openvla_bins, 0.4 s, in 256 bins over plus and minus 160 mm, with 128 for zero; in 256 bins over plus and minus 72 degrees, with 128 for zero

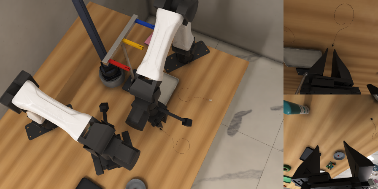R -95 163 906, 10 40 91, 95 -32 4, 75. L 74 103 968, 12 40 91, -57 78 -26, 18. Camera 1785, -12 -40 -91

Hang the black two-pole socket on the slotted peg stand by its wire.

128 128 128 128 128 128 255 122 132 139 129 132 135 62
